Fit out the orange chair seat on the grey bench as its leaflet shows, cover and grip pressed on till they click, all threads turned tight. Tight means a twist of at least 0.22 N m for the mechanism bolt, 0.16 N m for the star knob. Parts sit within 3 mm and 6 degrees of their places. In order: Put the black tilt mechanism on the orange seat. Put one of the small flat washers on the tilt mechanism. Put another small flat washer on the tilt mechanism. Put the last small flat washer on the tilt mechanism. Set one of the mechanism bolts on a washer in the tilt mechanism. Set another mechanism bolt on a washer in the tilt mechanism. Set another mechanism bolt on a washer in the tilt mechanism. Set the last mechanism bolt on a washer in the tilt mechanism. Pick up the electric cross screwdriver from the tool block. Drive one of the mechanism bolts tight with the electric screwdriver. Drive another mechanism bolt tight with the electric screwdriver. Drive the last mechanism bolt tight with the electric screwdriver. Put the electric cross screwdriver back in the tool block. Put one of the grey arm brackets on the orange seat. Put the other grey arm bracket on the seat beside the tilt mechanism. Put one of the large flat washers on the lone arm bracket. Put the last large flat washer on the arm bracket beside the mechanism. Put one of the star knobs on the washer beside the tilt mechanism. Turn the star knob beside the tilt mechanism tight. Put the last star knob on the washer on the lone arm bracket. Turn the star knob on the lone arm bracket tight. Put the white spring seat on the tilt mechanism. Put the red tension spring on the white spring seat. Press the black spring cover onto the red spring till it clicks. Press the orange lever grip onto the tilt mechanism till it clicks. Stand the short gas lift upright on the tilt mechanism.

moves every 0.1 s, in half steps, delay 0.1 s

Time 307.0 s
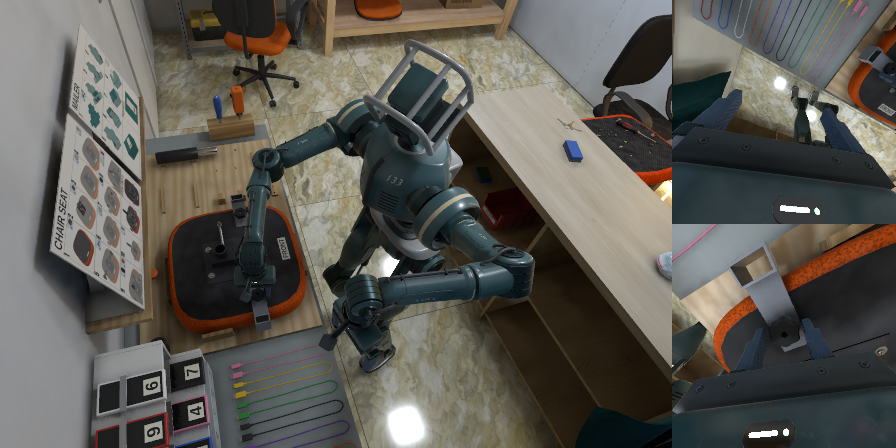C552 R462796410501600501401501483049e467730484 L525727345499600500448500585110e599676362

R500502500500390502500
R498500500500390500500e500496500
R500500500502388500500
R500498500500390500500
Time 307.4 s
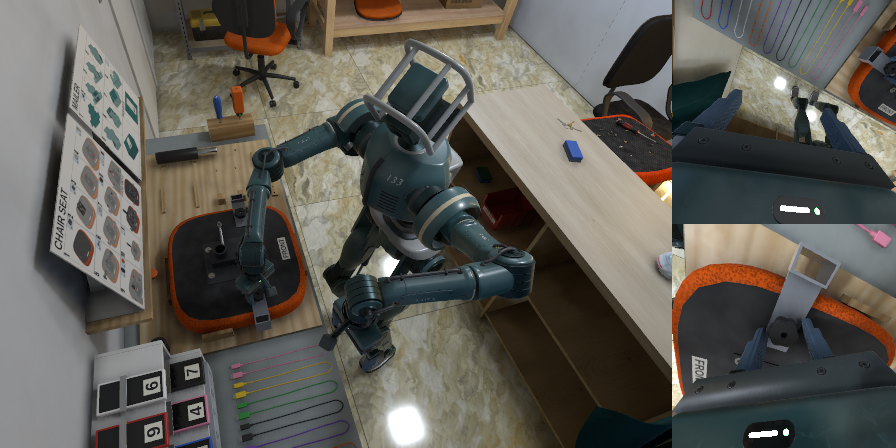C552 R462796410500600500447500415049e467730484 L525727345499600500448500585110e599676362

R500500500500388500500e498494498
R500500500500390500500
R500500500500390500500
R500500500500392500500
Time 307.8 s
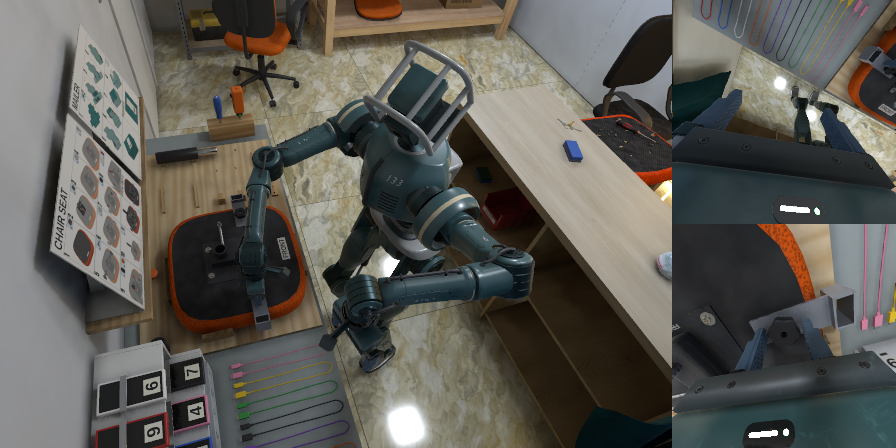C552 R462796410500600501527501404049e467729484 L525727345499600500448500585110e599676362

R500500500500412500500e500494498
R500500500500436500500
R500500500500464500500
hold
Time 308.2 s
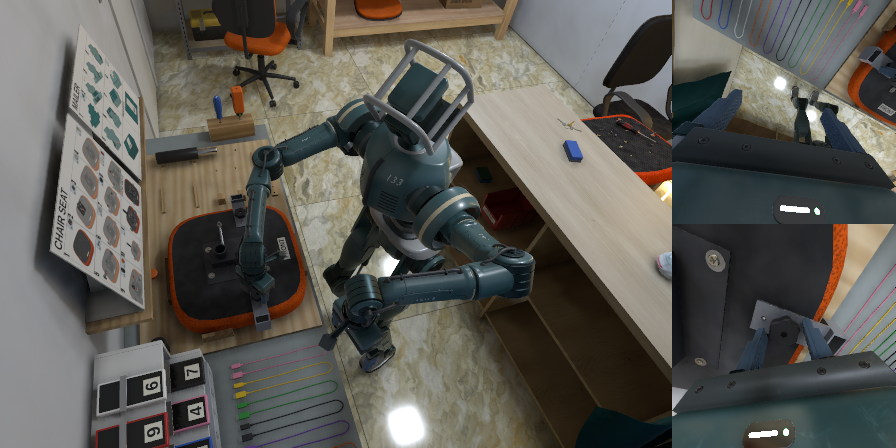C552 R462796410500600501581500441049e467728484 L525727345499600500448500585110e599676362

hold
R500500500500500500460
R500500500500500500460
R500500500500500500460
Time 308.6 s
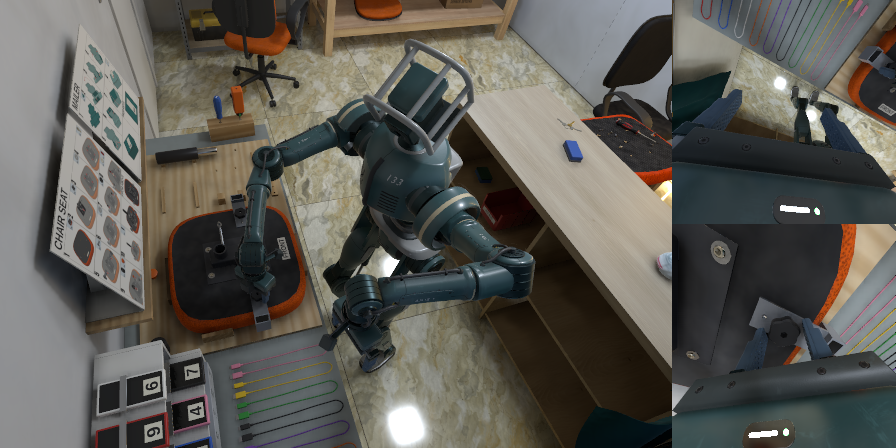C552 R462796410500600501584500446049e467728484 L525727345499600500448500585110e599676362

R500500500500502500460
hold
R500500500500500500500
R500500500500506500500
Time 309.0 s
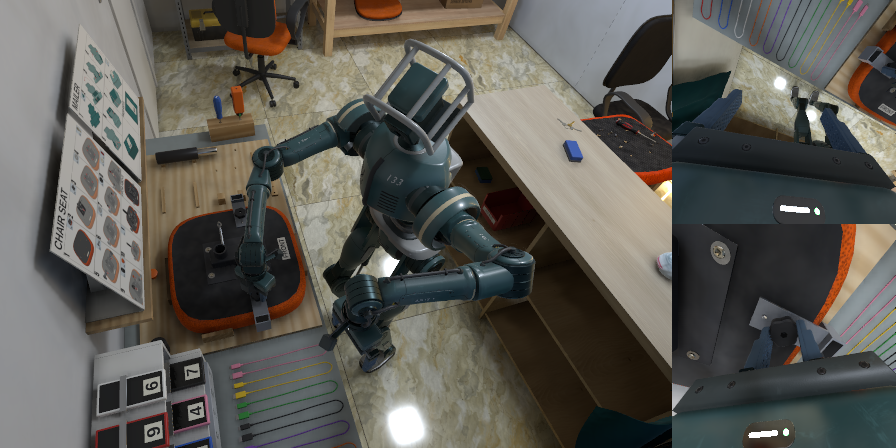C552 R462796410500600501584500445034e467728484 L525727345499600500448500585110e599676362

R500500500500546500500
R500500500500588500500
R500500500500608500500e500498500
R500500500500612500500
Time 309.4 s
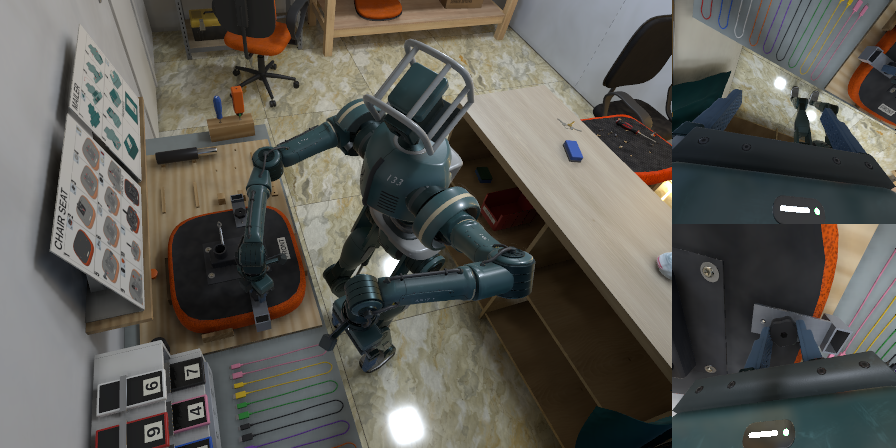C552 R462796410500600501561500421034e467729484 L525727345499600500448500585110e599676362

R500500500500612500500
R500500500500612500500
R500500500500612500500e500498502
R500500500500612500500
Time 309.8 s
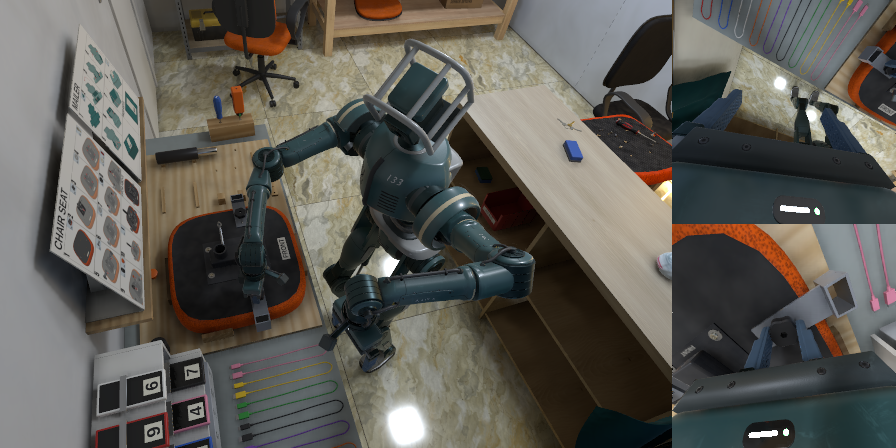C552 R462796410500600501482501402034e467730484 L525727345499600500448500585110e599676362

R500500500500612500500
R500500500500612500500
R500498500500610500500e500500502
R500498500500610500500
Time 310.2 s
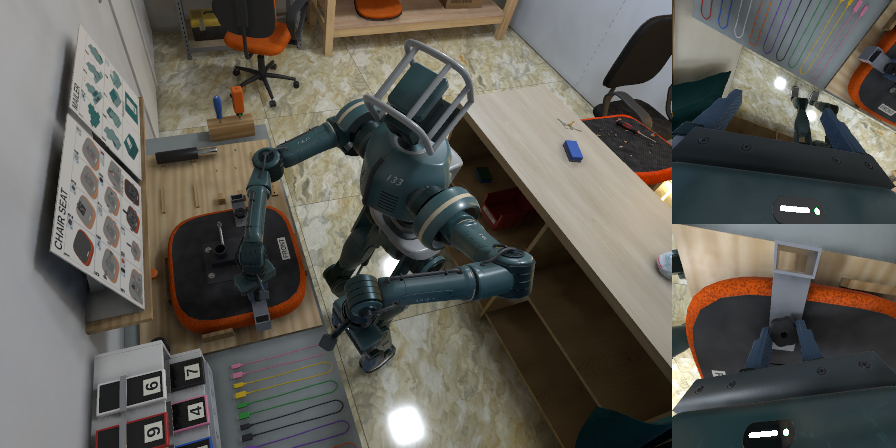C552 R462796410500600501415501448034e467730484 L525727345499600500448500585110e599676362

R500498500500610500500
R500498500500612500500e500500500
R500498500500612500500
R500498500500612500500
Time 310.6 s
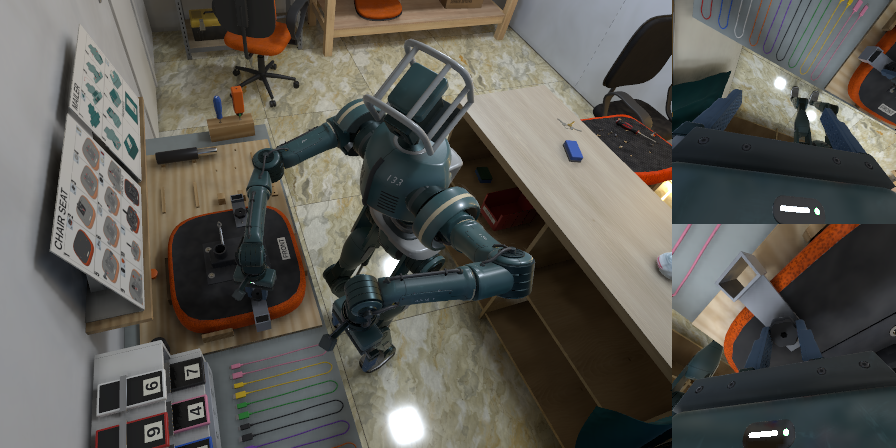C552 R462796410500600501404500527034e467731484 L525727345499600500448500585110e599676362

R500498500500612500500e500500502
R500498500500610500500
R500498500500612500500
R500498500500614500500
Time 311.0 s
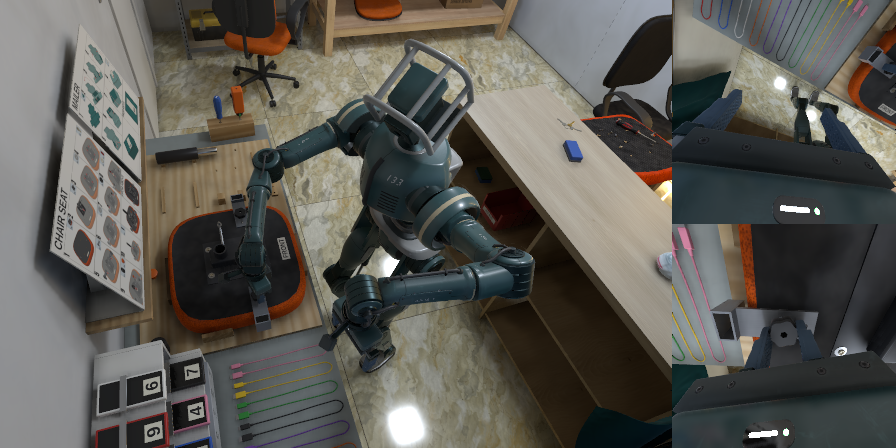C552 R462796410500600501456500590034e467731484 L525727345499600500448500585110e599676362

R500498500500612500500e500500498
R500498500500610500500
R500498500500612500500
R500498500500608500500e500502500
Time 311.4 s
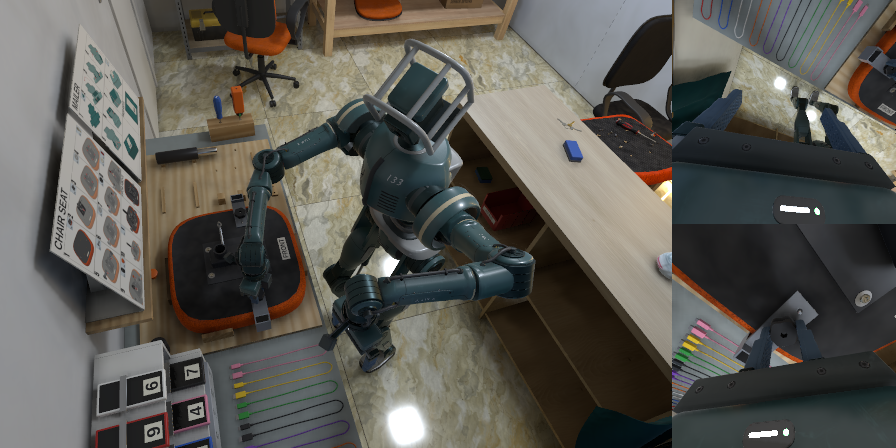C552 R462796410500600501537499593034e467732484 L525727345499600500448500585110e599676362

R500498500500590500500
R500498500500566500500
R500498500500538500500
hold
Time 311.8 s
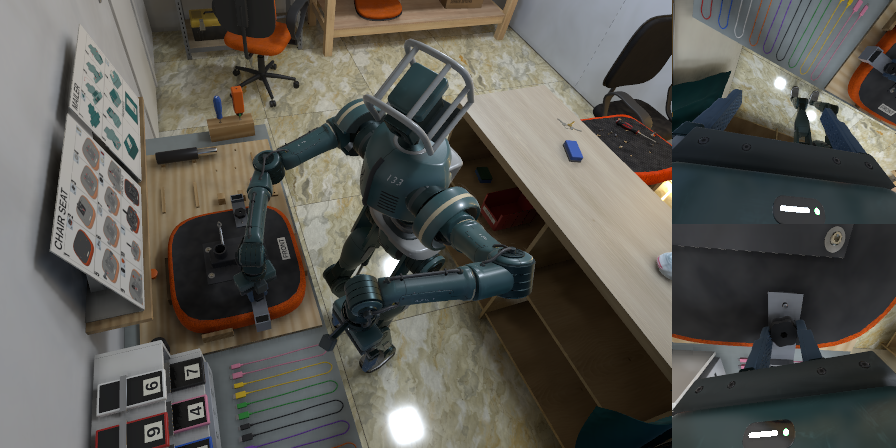C552 R462796410500600501587500550034e467733484 L525727345499600500448500585110e599676362

hold
hold
R500498500500500500516
hold
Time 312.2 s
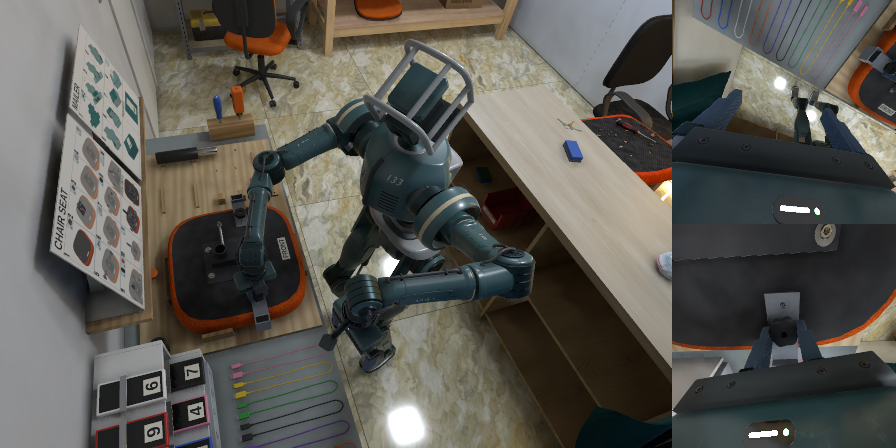C552 R462796410500600501589500545033e467733484 L525727345499600500448500585110e599676362

hold
R500500500
R500500500500474500500
R500500500500430500500
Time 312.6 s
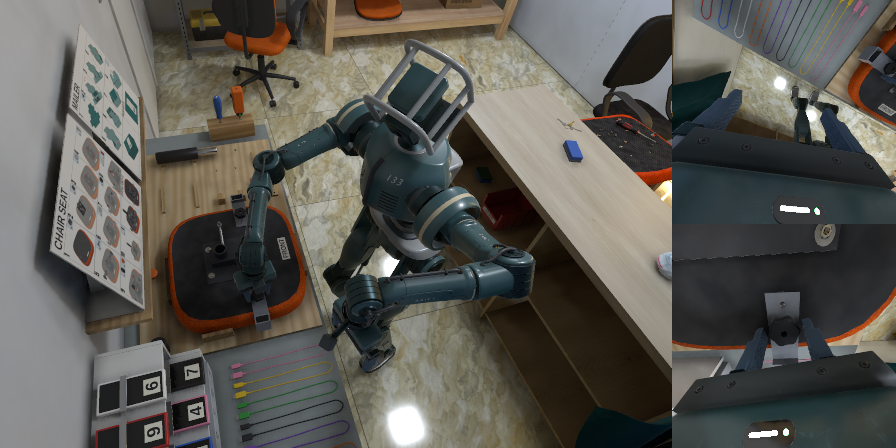C552 R462796410500600500589500545049e467733484 L525727345499600500448500585110e599676362

R500500500500400500500e498492498
R500500500500390500500
R500500500500390500500
R500500500500390500500e500496500
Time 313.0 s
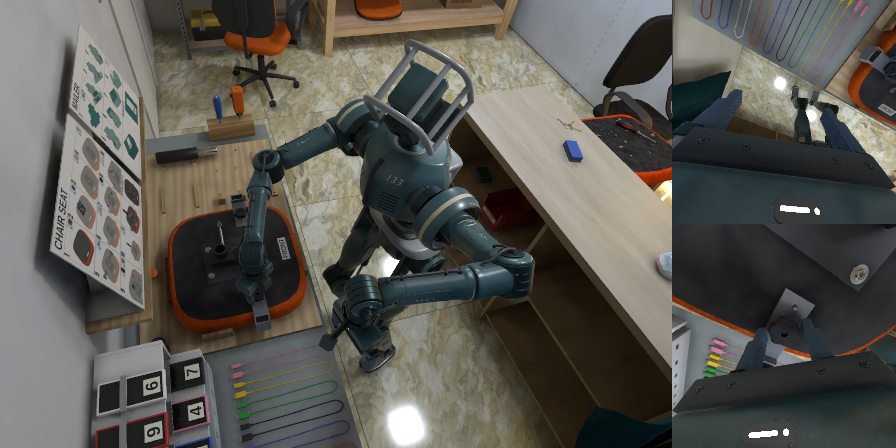C552 R462796410500600500544500590050e467732484 L525727345499600500448500585110e599676362

R500500500502388500500
R500500500500388500500
R500500500500390500500e498492500
R500500500500388500500
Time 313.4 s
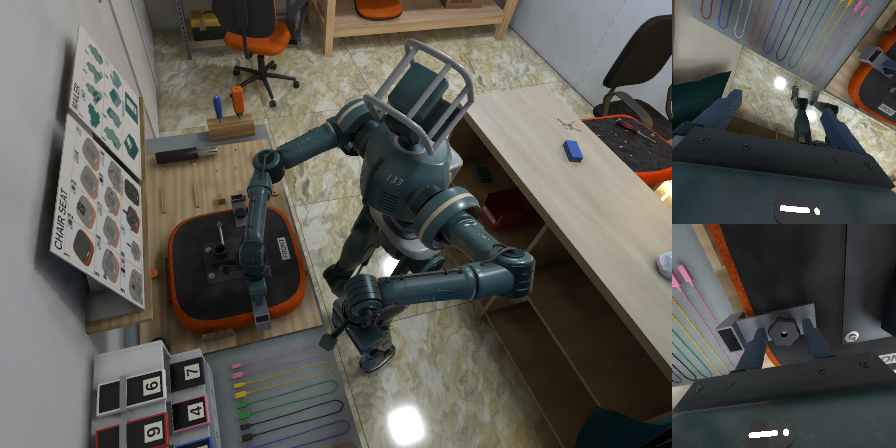C552 R462796410500600501463499593050e467732484 L525727345499600500448500585110e599676362

R500500500500388500500
R502500500500390500500
R500500500500388500500e500494500
R500500500500390500500
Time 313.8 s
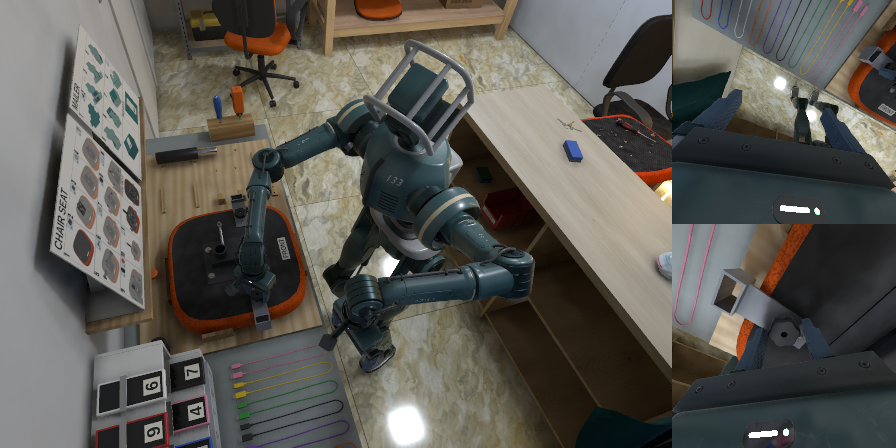C552 R462796410500600500406500534050e467731484 L525727345499600500448500585110e599676362

R500500500500390500500
R500500500500390500500e499494496
R500500500500388500500
R500500500500388500500
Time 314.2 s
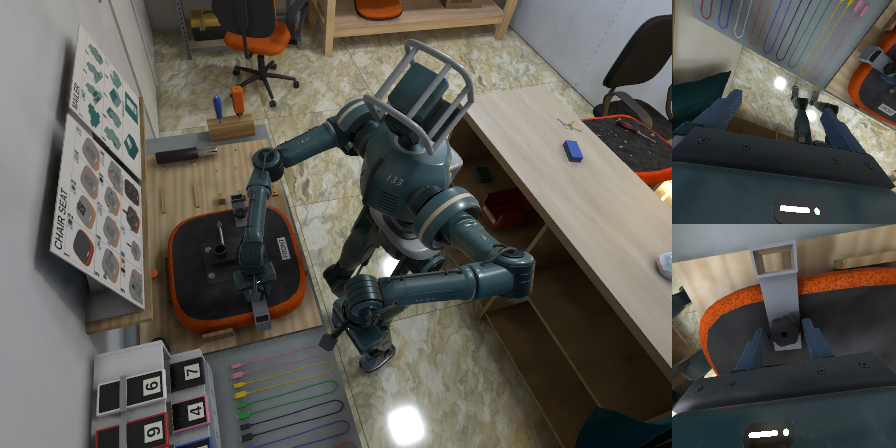C552 R462796410500600500411501454050e467730484 L525727345499600500448500585110e599676362

R500500500500390500500
R500500500500388500500e500492498
R500500500500412500500
R500500500500456502500
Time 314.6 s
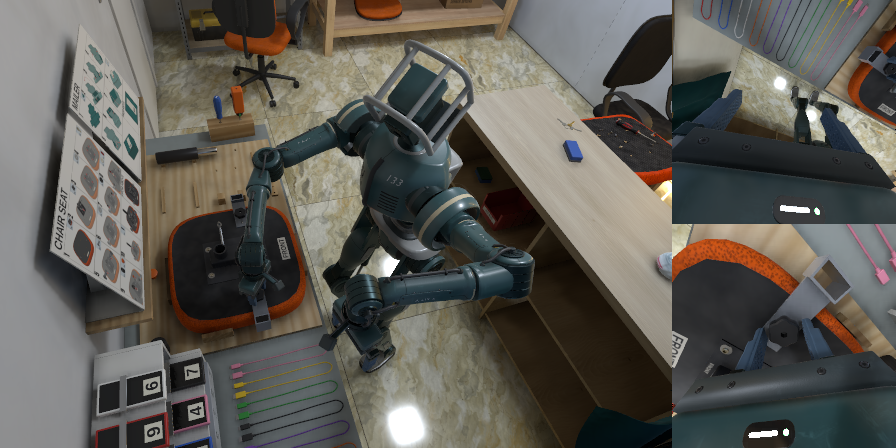C552 R462796410501600501475501403050e467729484 L525726345499600500448500585110e599676362

hold
hold
hold
R500500500500500500460
R500500500500500500460
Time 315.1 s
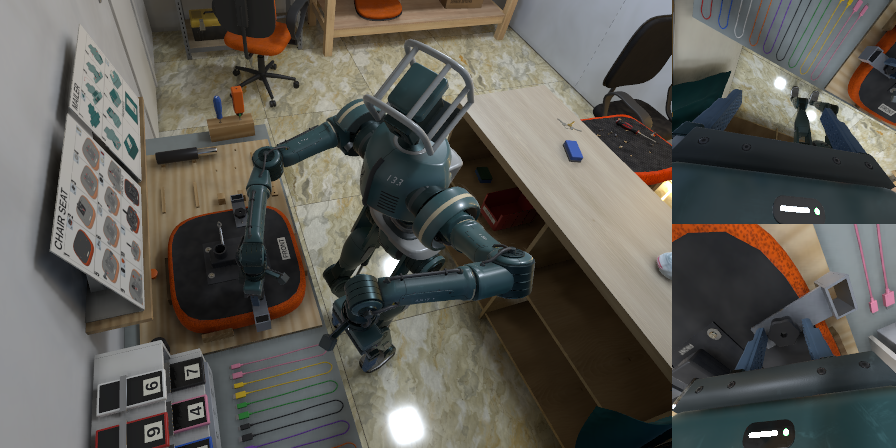C552 R462796410500600500495500400049e467729484 L525727345499600500448500585110e599676362

R500500500500500500460
R500500500500500500460
hold
hold
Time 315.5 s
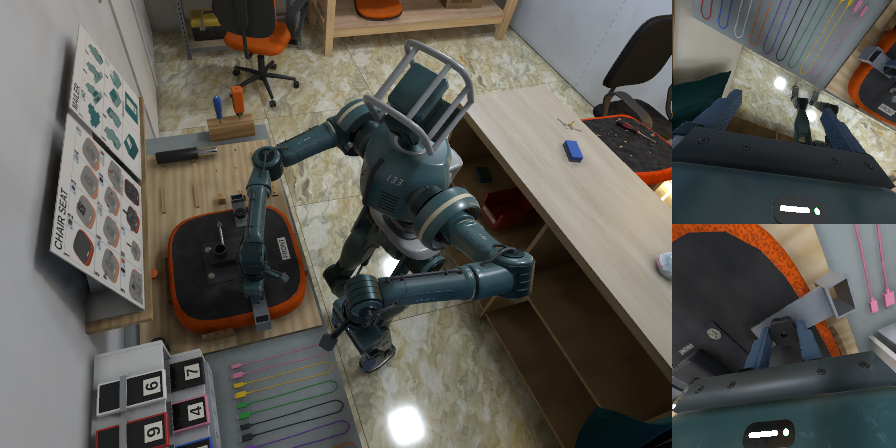C552 R462796410500600501495501400034e467729484 L525727345499600500448500585110e599676362

R500500500500526500500
R500500500500570500500
R500500500500600500500
R500500500500610500500e500498498
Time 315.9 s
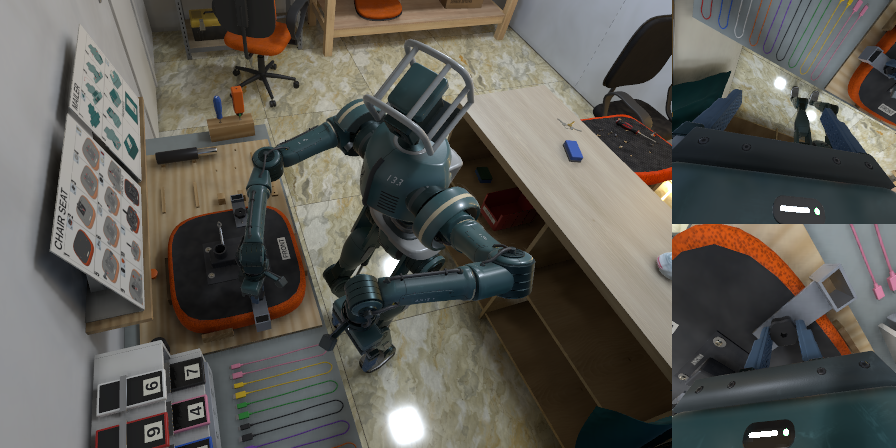C552 R462796410500600501471501404034e467729484 L525727345499600500448500585110e599676362

R500500500500612500500
R500500500500610500500
R500500500500610500500
R500500500498612500500e498500500
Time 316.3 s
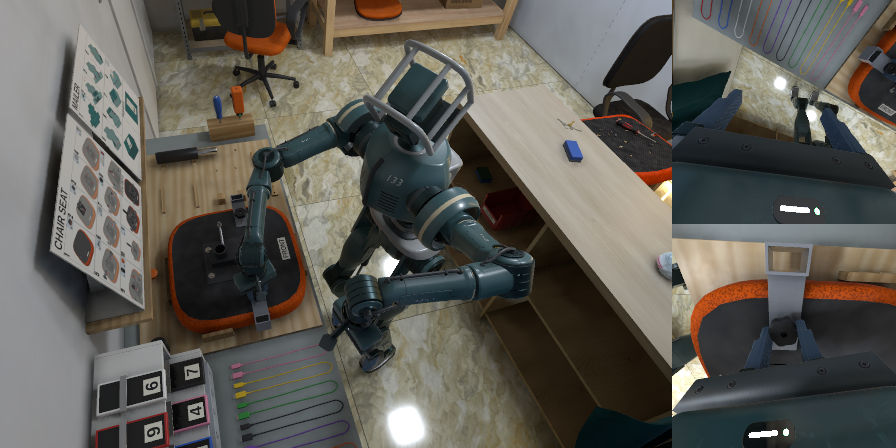C552 R462796410500600501410500457034e467730484 L525727345499600500448500585110e599676362

R500500500500612500500
R500500500500612500500
R500498500500612502500
R500498500500612502500e500500500
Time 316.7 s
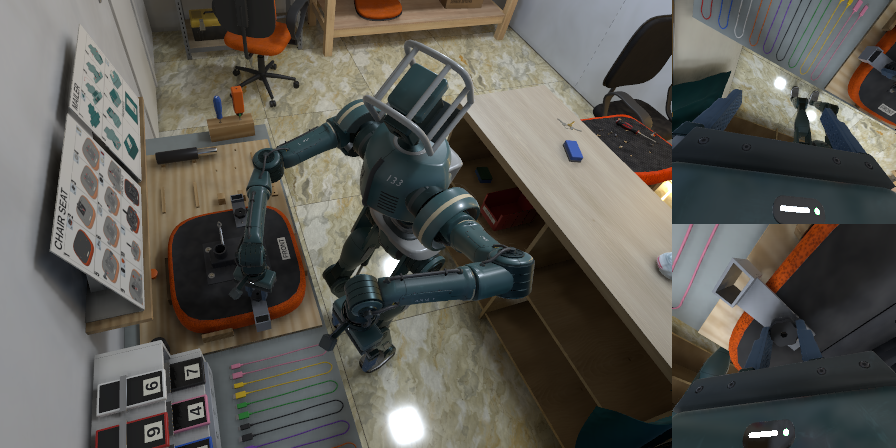C552 R462796410500600501407500538034e467730484 L525727345499600500448500585110e599676362

R500498500500612502500
R500498500500612502500
R500498500500606502500e500500502
R500498500500596502500
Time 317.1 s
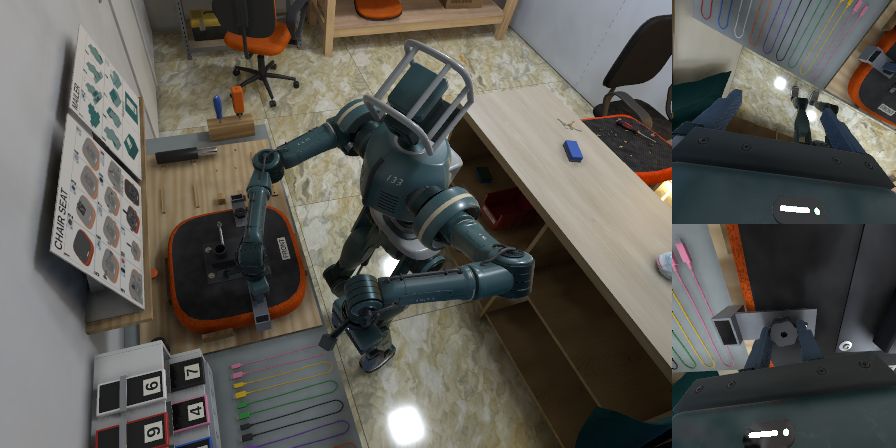C552 R462796410501600501466500594034e467732484 L525727345499600500448500585110e599676362

R500498500500570502500
R500498500500534502500
hold
hold
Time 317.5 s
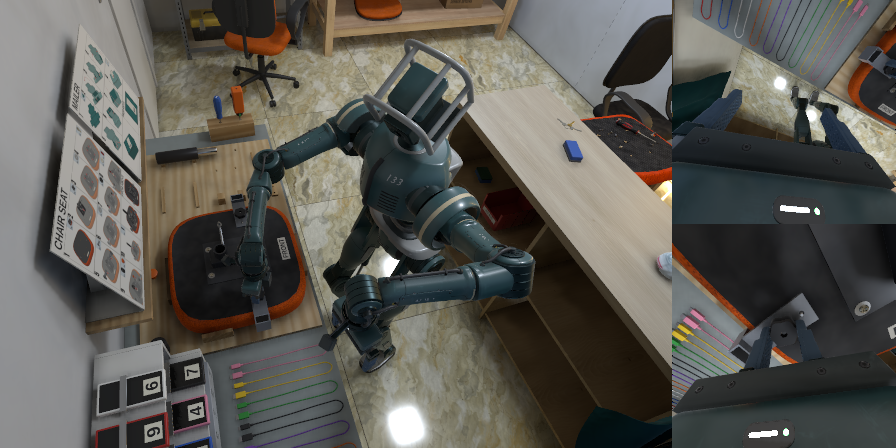C552 R462796410500600500516499599034e467732484 L525727345499600500448500585110e599676362

R500498500500518500500
R500498500500532500500
R500498500500526500500
hold
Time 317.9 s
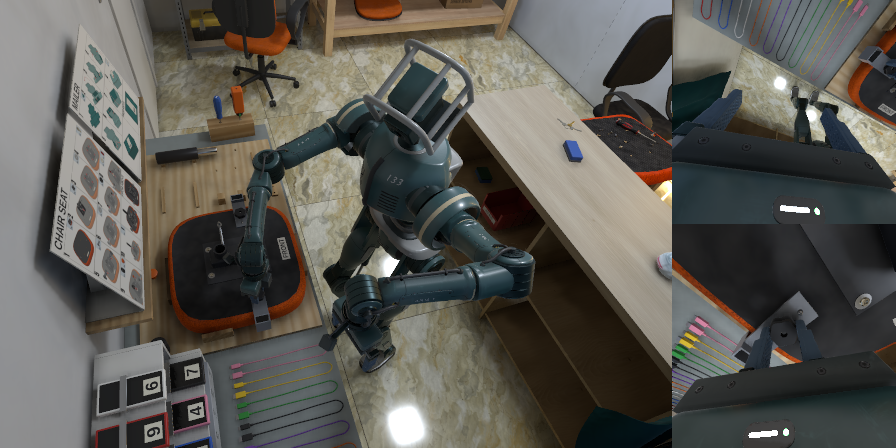C552 R462796410500600500526499596033e467732484 L525727345499600500448500585110e599676362

hold
R500498500500504500517
hold
hold
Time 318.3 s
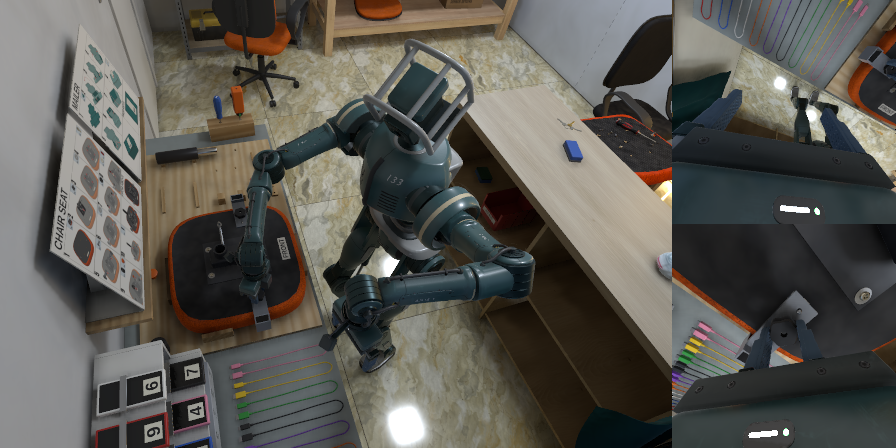C552 R462796410500600500530499595039e467732484 L525727345499600500448500585110e599676362

hold
R500498500
R500480500
R500456500500500500515
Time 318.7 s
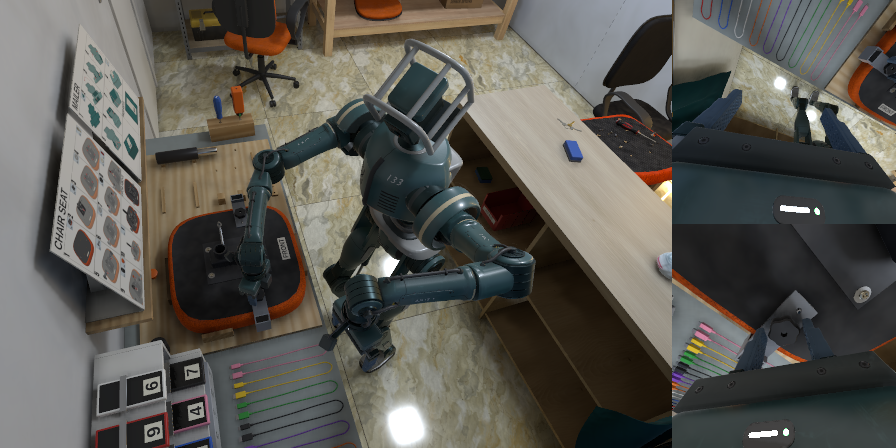C552 R462796410500600501531499595050e467732484 L525727345499600500448500585110e599676362

R500428500e493460503
R502410502e491446502
R500400520
R498408547502502500500
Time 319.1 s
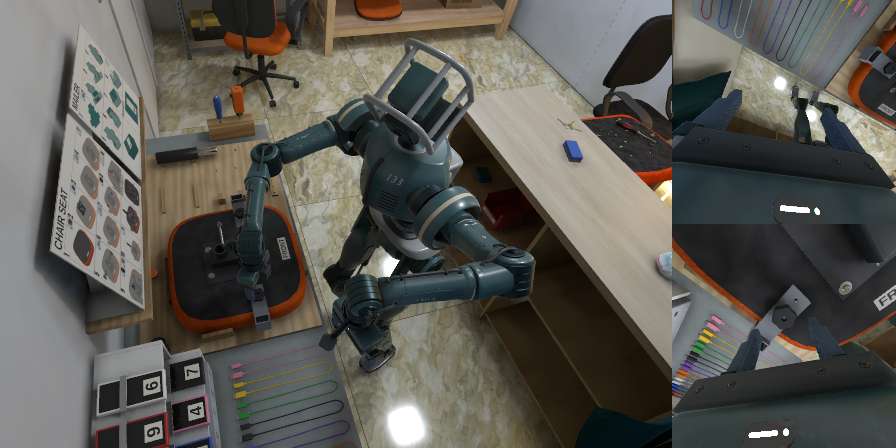C552 R462781410500600500532500595065e466724485 L525727345499600500448500585110e599676362

R494442583
R494482611500504500500
R492510621
R494524622500504498500
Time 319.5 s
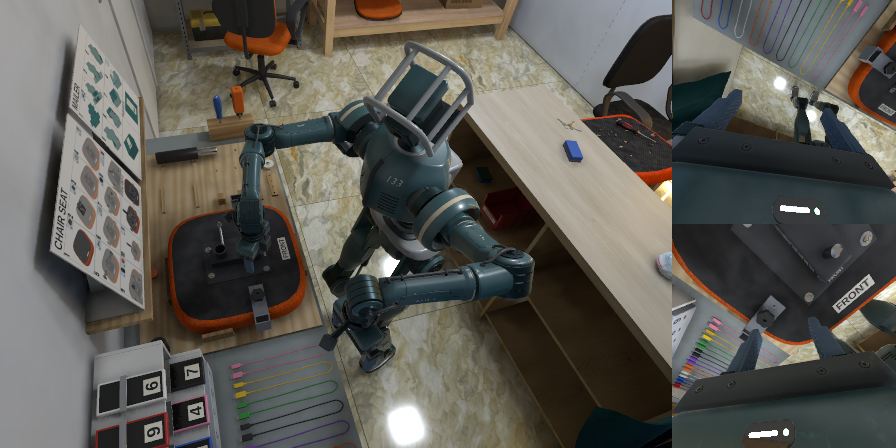C552 R461768426500600500533500594065e459719501 L525727345499600500448500585110e599677362

R495530620502504498500e488514620
R495530620502504498500e499510620
R494532622502504498500e508510623
R495534620500504498500e519512621
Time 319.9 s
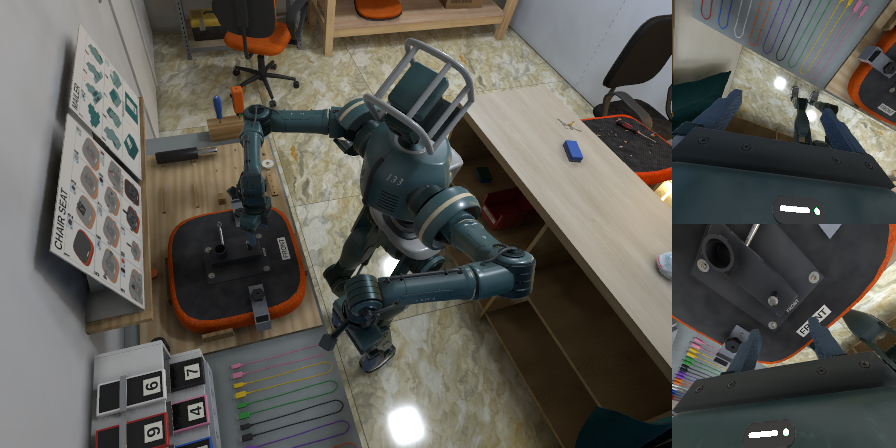C552 R459773453500600500536500593065e455722527 L525726345499600500448500585110e599675361

R495530620500504500500
R495528620502504500500
R494530622502504498500
R495530620500504498500
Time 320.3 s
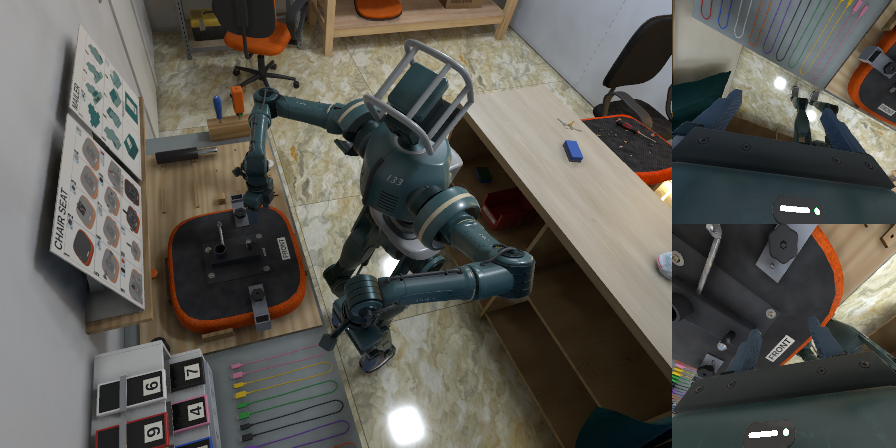C552 R458780479500600500539500592065e461724553 L525727345499600500448500585110e599676362

R493528617500504500500
R493528617502504500500
R495528618502504500500
R495530618500504500500
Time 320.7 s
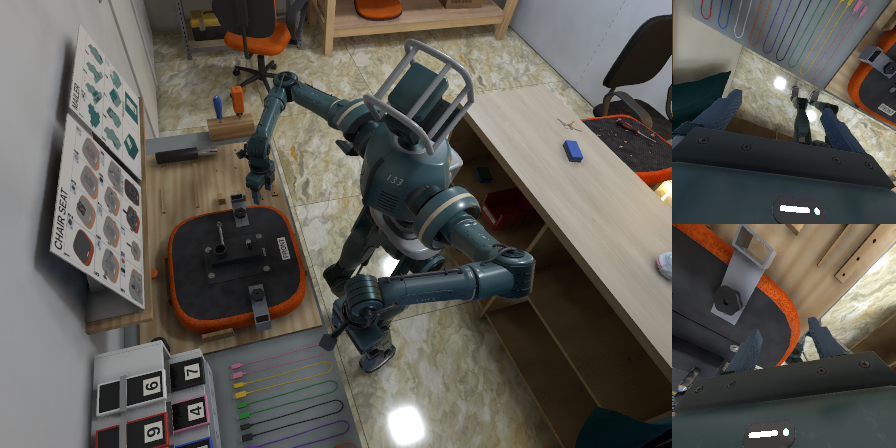C552 R457786505500600500541500591065e476723577 L525727345499600500448500585110e599676362

R495528618500504500500
R493528619502504500500
R493528617502504500500e579482544
R493530619500504500500
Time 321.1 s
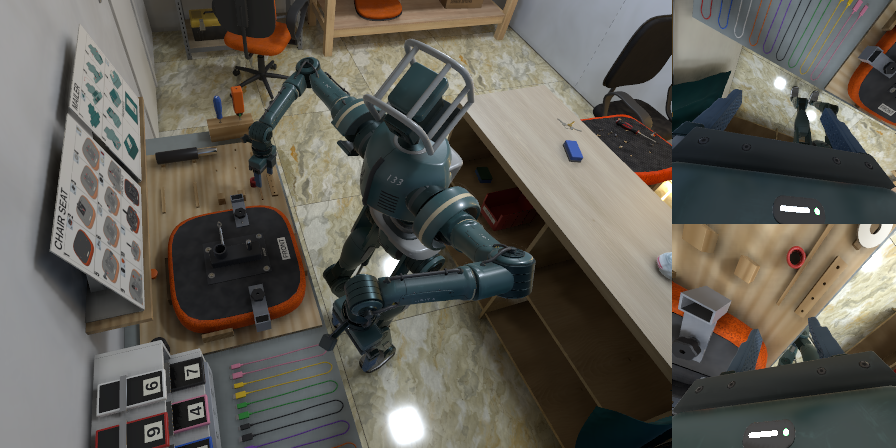C552 R456792531500600501544499590065e495718591 L525727345499600500448500585110e599676362

R493530617500504500500
R495532618
R495534607502504500500
R496536595e527496508
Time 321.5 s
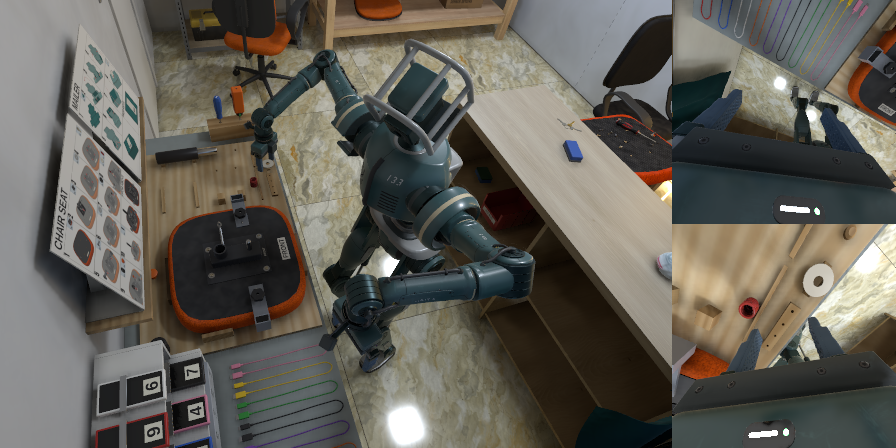C552 R454799558500600501546499589065e510714597 L525727345499600500448500585110e599676362

R495536569500502500500
R498532538
R499520514
R499506504
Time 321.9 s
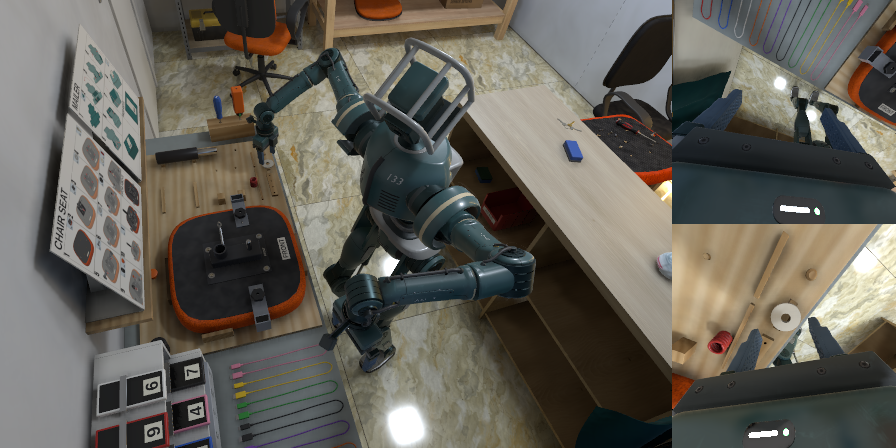C552 R454806573500600501548499588065e513713598 L525727345499600500448500585110e599675362

hold
hold
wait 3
R498500498
hold
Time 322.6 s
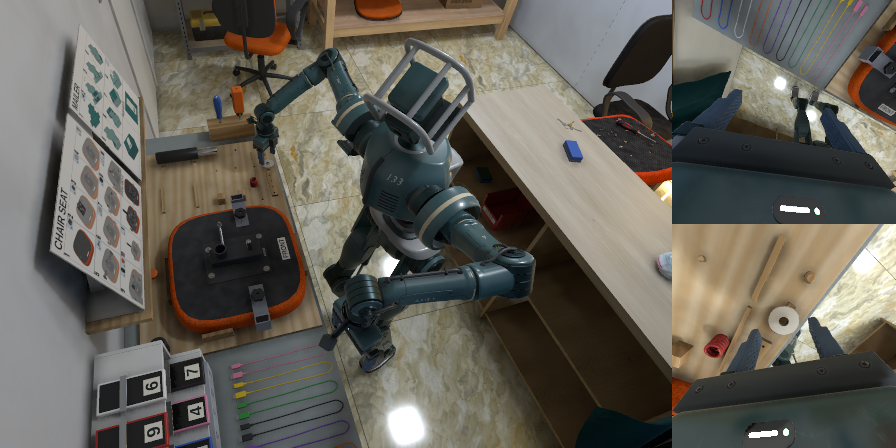C552 R454807574500600501548499588065e513713598 L525727345499600500448500585110e599675361

hold
hold
R500514500
R500526500
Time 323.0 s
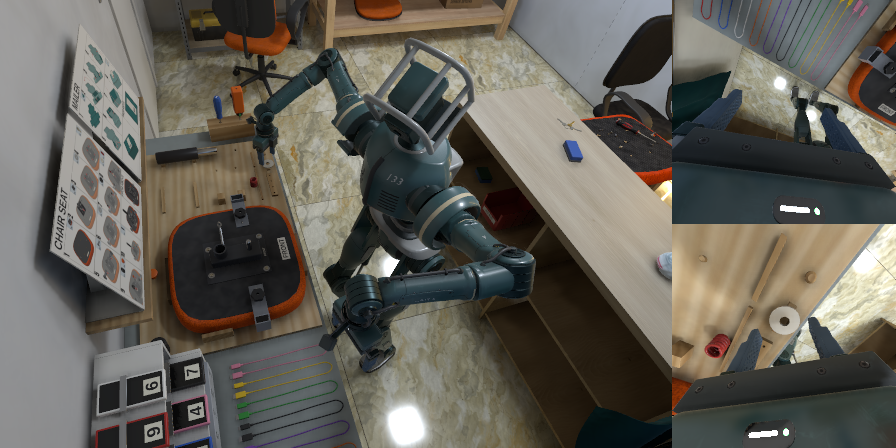C552 R454807574500600501548499588065e512713598 L525727345499600500448500585110e599675362

R502528500
R502524502
R502520502
R500516500
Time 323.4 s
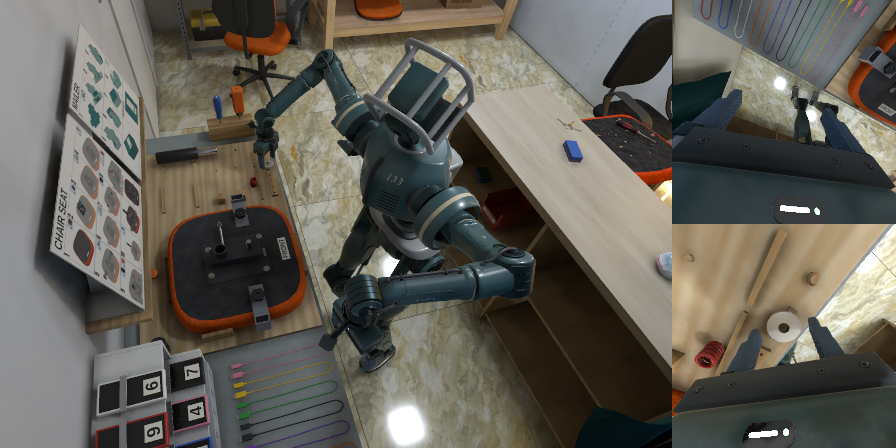C552 R454813574500600501548499588065e509714597 L525727345499600500448500585110e599675362

hold
R500502500
hold
R500500500500500500460
R500500500500500500460
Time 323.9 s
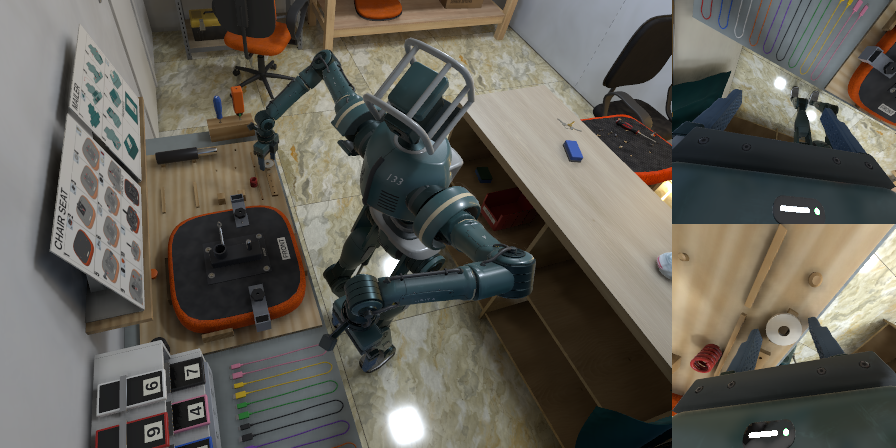C552 R454815574500600501548499588065e508714597 L525727345499600500448500585110e599675362

R500500500500500500460
R500500500500500500460
R500500500500500500490
R500500500500500500490
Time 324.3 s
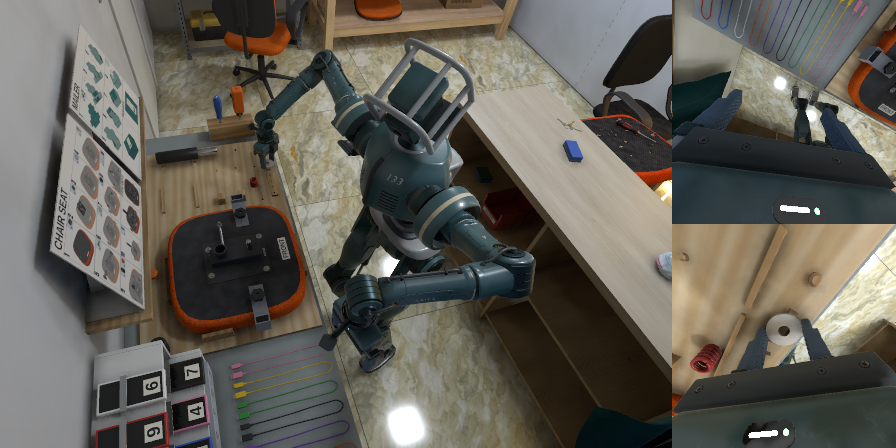C552 R454815574500600501548499588047e508714597 L525727345499600500448500585110e599675362

R500500500500500500490
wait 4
R500494500
R500484498
R500472492
R499464484
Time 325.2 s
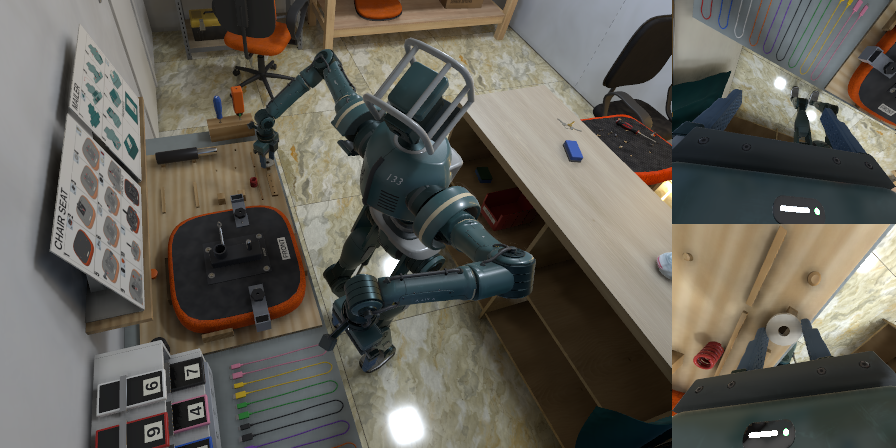C552 R454812574500600501548499588047e509714597 L525727345499600500448500585110e599675362

R498462461
R497462436
R498464414e477512493
R499468400e464518488
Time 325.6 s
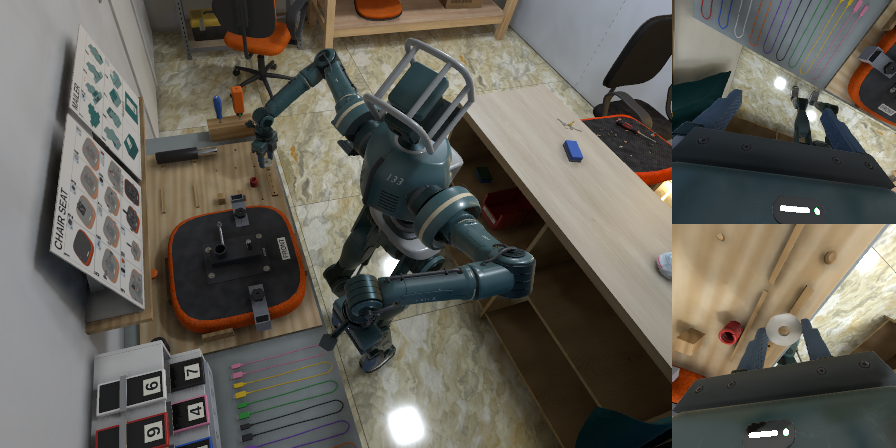C552 R454804563500600502548499588047e510713597 L525727345499600500448500585110e599675362

R497468389e452518484
R498466387
R498466387
R498466387
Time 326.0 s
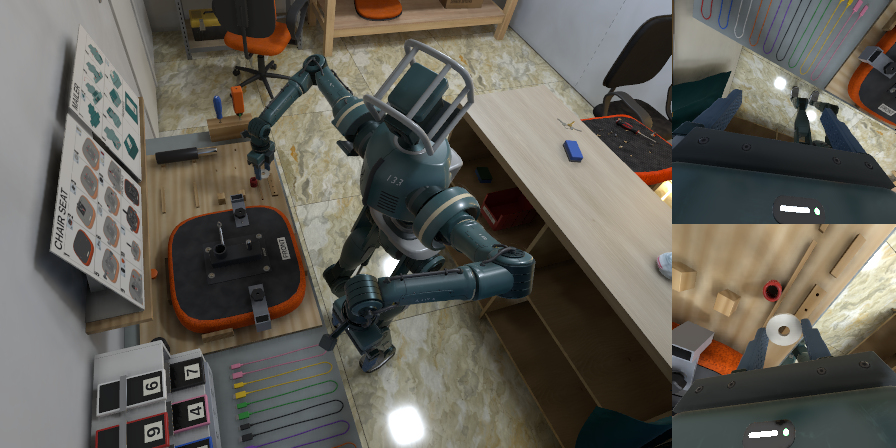C552 R453797539500600501548499588047e500717594 L525727345499600500448500585110e599676362

R498466385
R498468387
R498468387
R496466387e421508421
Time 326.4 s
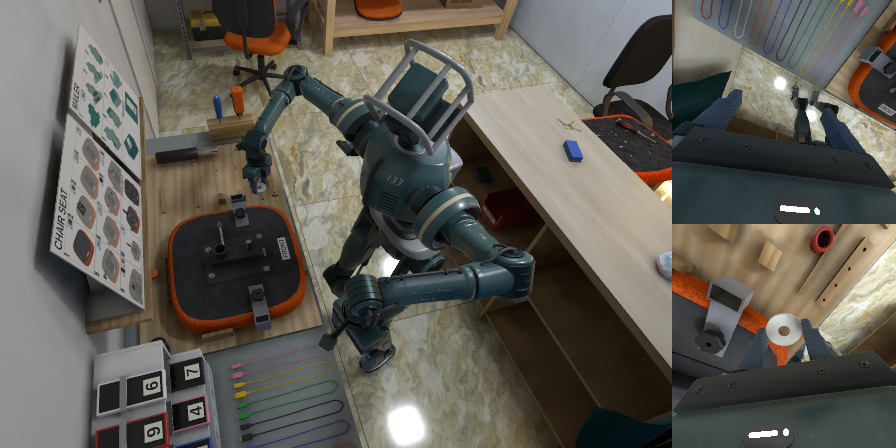C552 R452790513500600501548499588047e483722583 L525727345499600500448500585110e599676362

R498466387
R498466387
R498466387
R498466387
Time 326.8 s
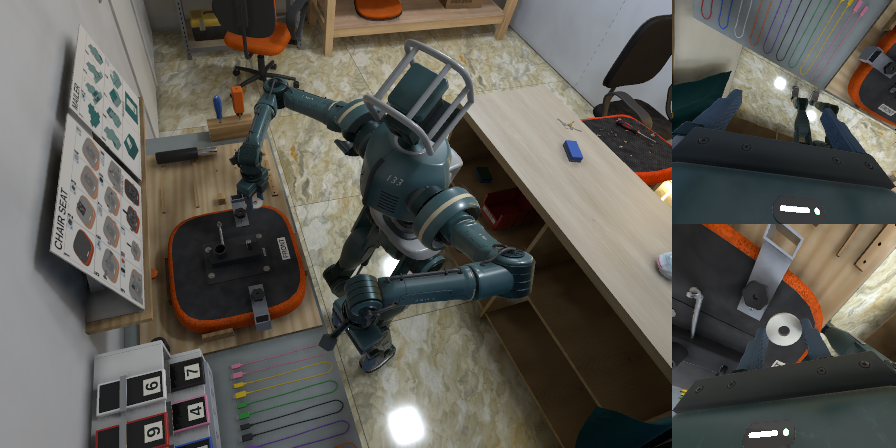C552 R452782488500600501548499588047e467723564 L525727345499600500448500585110e599676362

R498466385
R498470387
R497476393e476486394
R499484402
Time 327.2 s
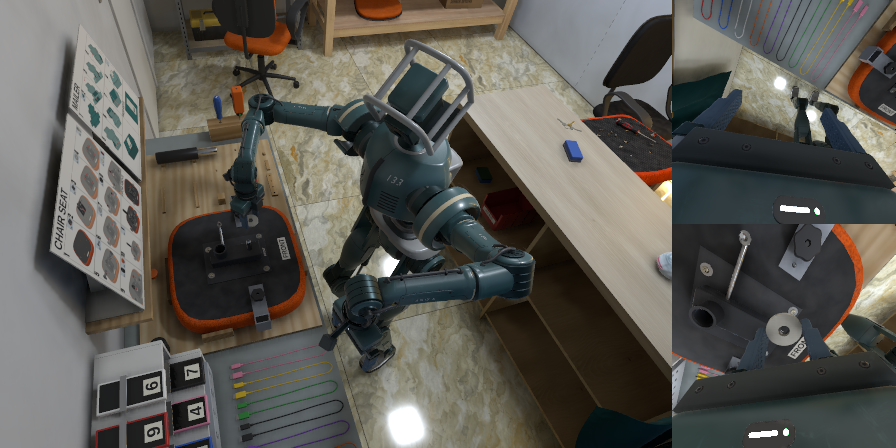C552 R451776463501600501548499588047e457723540 L525727345499600500448500585110e599676362

R499498430
R499512459
R499512484
hold
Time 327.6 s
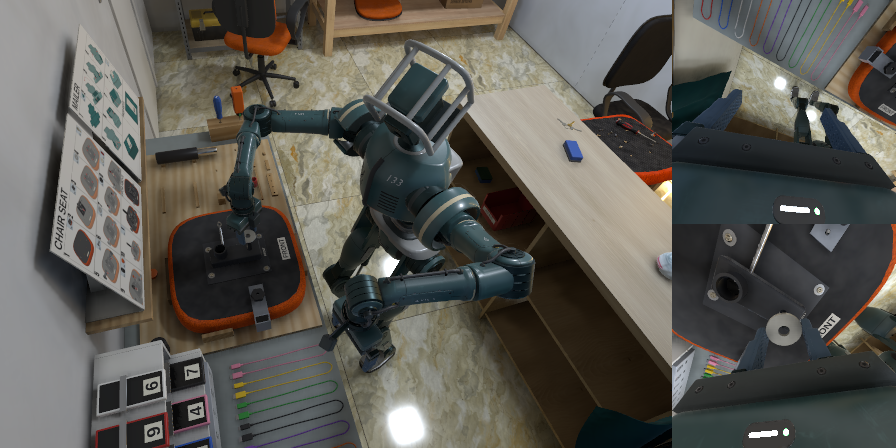C552 R451776450500600501548499588047e455722525 L525727345499600500448500585110e599676362

R500500500
R500500500
R500502500
R500510500
R500520500
R500522502
